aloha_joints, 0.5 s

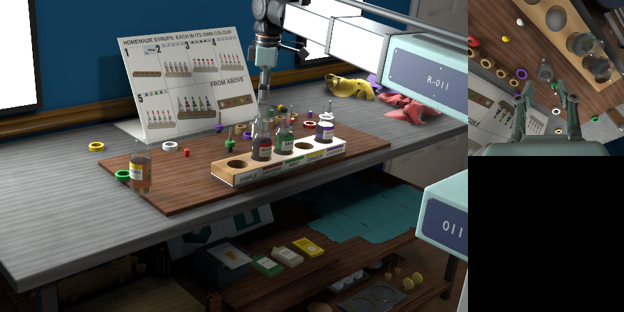R joints 100 94 143 148 0 -94 126, -76 -739 164, 0 0 -100, 72 70 0, 44. Torso joints 655. Base. Camera 900 277 588, -60 -69 -39, -77 64 5
[1.739, 1.634, 0.143, 0.148, -0.001, -1.635, 2.201, 0.46, 0.655, 0.000, 0.000, 0.000]

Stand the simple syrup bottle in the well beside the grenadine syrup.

[1.739, 1.595, 0.143, 0.148, -0.001, -1.596, 2.200, 0.46, 0.655, 0.000, 0.000, 0.000]
